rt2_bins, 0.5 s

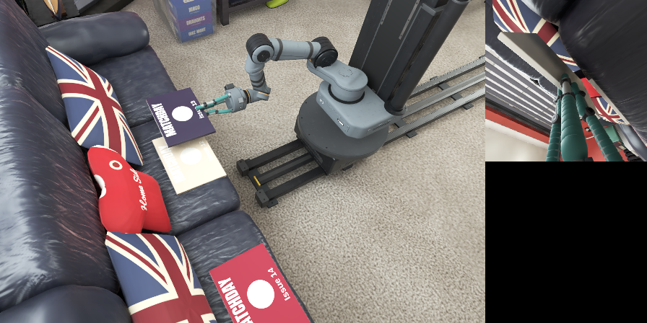R 656 -202 449, 100 -1 10, 10 0 -100, 20. Base. Camera 924 666 1443, -26 -48 -84, -88 47 1

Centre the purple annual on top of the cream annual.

0 128 221 127 129 129 126 254 128 128 128
